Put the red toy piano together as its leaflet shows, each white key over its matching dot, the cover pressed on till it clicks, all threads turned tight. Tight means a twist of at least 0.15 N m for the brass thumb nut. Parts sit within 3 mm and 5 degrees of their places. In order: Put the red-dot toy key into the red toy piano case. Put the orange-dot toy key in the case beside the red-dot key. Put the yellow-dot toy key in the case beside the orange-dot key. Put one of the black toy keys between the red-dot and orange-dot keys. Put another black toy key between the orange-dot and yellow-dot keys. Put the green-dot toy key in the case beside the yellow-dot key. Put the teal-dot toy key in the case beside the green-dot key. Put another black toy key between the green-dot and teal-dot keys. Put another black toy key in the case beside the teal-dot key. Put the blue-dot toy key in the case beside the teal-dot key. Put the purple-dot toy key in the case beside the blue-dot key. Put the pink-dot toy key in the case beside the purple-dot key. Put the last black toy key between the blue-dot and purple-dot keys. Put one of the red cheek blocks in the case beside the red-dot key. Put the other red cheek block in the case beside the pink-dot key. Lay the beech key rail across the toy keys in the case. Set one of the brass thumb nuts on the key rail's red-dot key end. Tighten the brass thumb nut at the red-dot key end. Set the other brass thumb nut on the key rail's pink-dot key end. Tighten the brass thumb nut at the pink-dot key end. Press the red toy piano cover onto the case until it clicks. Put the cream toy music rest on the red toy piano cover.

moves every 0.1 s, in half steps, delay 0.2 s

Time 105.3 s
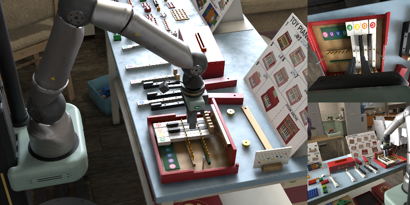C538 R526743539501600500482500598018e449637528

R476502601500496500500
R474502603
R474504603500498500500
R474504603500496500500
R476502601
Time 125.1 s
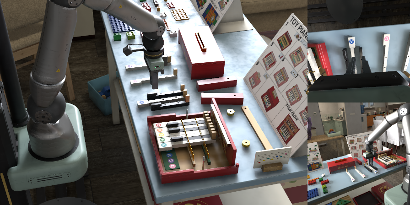C538 R497748590500600500476500597018e443635542

hold
hold
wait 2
R500520500
R500538500
R500540502e536512500
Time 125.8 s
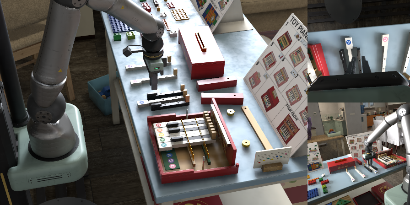C538 R497749590500600500476500597018e444635542

R500532500
R500518500
hold
hold
hold
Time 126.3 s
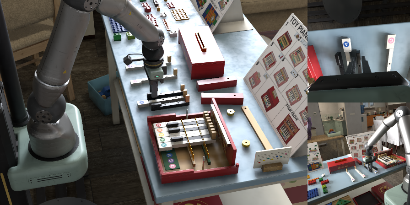C538 R497758590500600500476500597018e451637543

R500500498500500500482
hold
hold
hold
R500490500
R500470500
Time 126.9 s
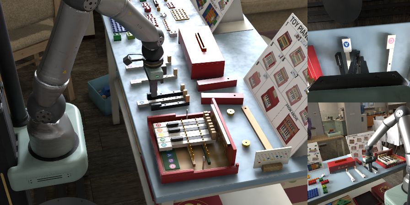C538 R497758590500600500476500597010e451637542

R502444492
R509420476
R514422451
R521448425500502502500
R528472407
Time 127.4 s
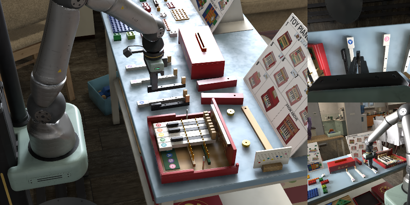C538 R498744586501600500476500597010e438633540

R530486401498502500500
R528494399498504500500
R530496399
R530496397500502500500
R530496399500504498500
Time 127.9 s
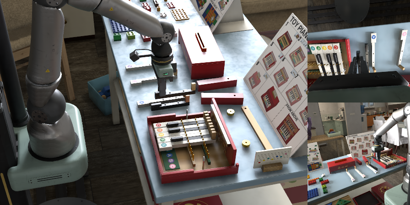C538 R505738560500600500479500598010e432632536

R530496399
R530494399498502500500
R530496401498502500500
R526502407498502500500
R521510427
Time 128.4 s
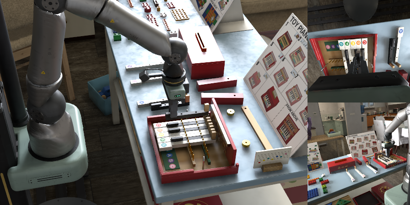C538 R514736532500600501481499598010e436633530

R514518459500502500500
R505516482
hold
hold
R502500502
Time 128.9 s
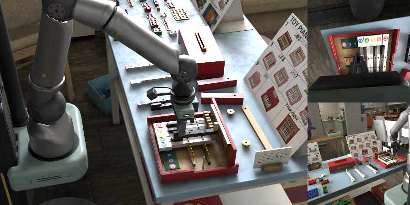C538 R518740518500600500482500598010e441634526

hold
hold
hold
hold
R500514500
R500526500
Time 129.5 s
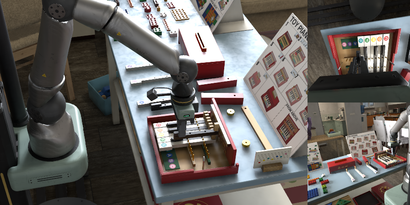C538 R518740518500600500482500598010e441634526

R500532500500500498500
R498532500
R498528500
R500526500
R500524500
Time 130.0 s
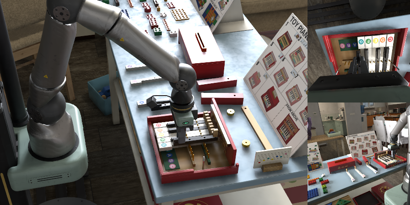C538 R518748518501600500482500598010e445635525

R500518500
R500508500e504504490
hold
hold
hold
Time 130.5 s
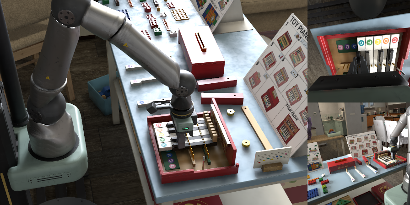C538 R518752518501600500482500598010e447636523

R500500500500498500510
R500500500500498500508
hold
hold
R500498500
R500480500
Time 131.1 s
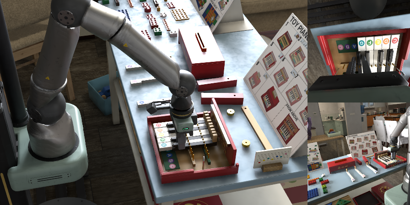C538 R518752518501600500481500598018e447636523

R500462506
R496458536
R493466570
R490482592500498502500
R490500600
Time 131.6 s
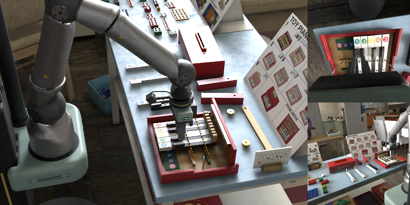C538 R518744524501600500481500598018e443635526

R490506602500498500500
R490506602500496500500
R490506604
R490506604500498500500
R490506602500498500500
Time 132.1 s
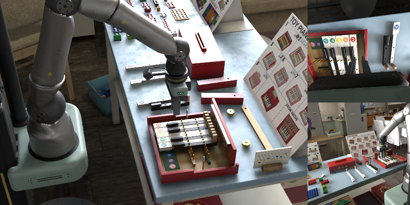C538 R514744555500600500479500598018e443634534

R492506602502496500500
R492510596
R490514584
R494518556500498500500
R497522528
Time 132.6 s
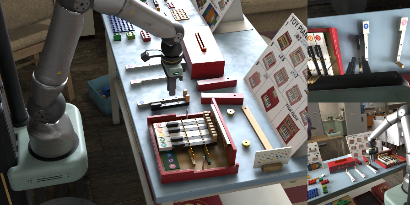C538 R512747581500600500477500597018e449637540

R500514510
hold
hold
hold
hold
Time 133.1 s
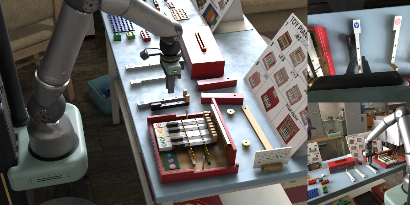C538 R511749585500600500476500597018e452638541

R500510500
R500524500
R500536500502500500500
R498540500e528512495
R498532498e524510497
R500520498e514508501
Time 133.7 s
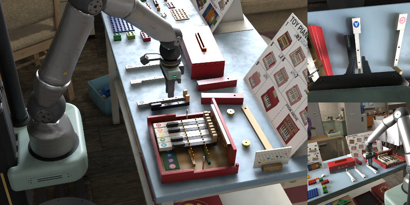C538 R511755585500600500476500597018e455639542

R500510500
hold
hold
hold
R500500500500502500482
hold
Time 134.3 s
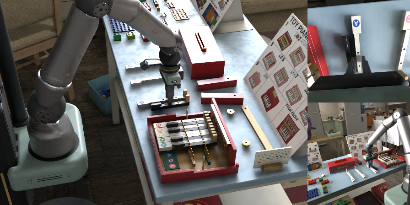C538 R511759585500600501476499597018e459641541

hold
hold
R500490500
R500470500
R502444494
R505420484
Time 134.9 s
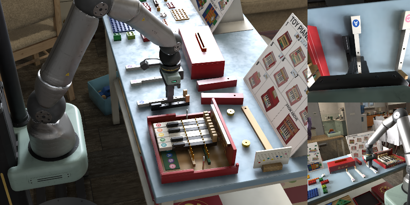C538 R511758585500600501477499597011e456640541

R512418464
R519436437
R526462415500502502500
R528482405
R530496403498502500500
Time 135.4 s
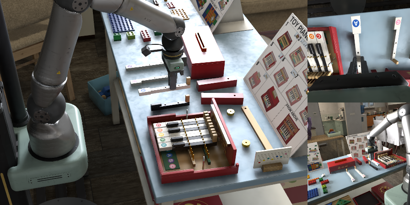C538 R514739574500600501477499597011e444635537

R530500401
R530500401500502500500
R530498401500504500500
R530498401
R530500401498502500500
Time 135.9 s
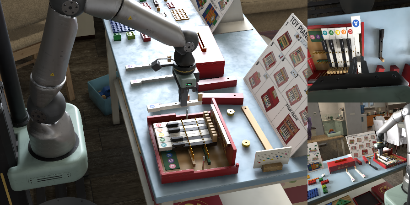C538 R523738547500600501479499598011e445635530

R528502403
R528504409498502498500
R521512431
R512520460
R505518484e511508484
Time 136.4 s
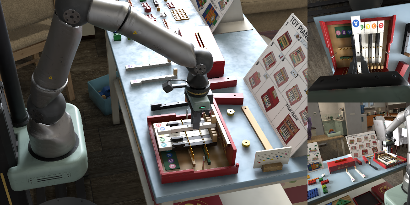C538 R530738521500600500481500598011e451638523

R502508496
hold
hold
hold
hold
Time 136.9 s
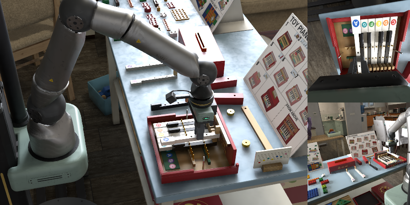C538 R532741517500600500481500598011e452639521

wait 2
R498516500500502502500
R496530500
R498530500500502500500
R498522500
R500522500
R500522500
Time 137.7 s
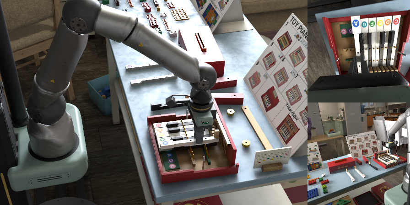C538 R531747517500600500482500598011e455640520

R500520500
R500516500
hold
hold
hold
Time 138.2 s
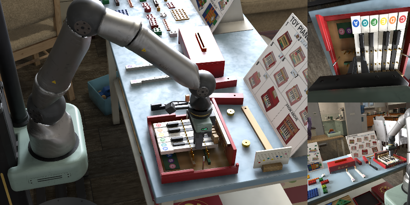C538 R531752517500600500482500598011e457641519

R500500500500500500510
R500500500500500500507
hold
hold
R500490500
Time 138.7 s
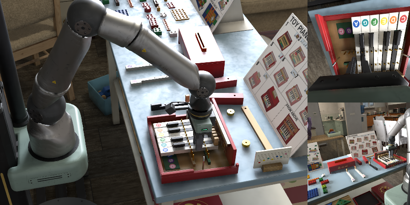C538 R531752517500600500482500598018e457641519

R500470500
R495458520
R486458553
R478472581500498500500
R474490595
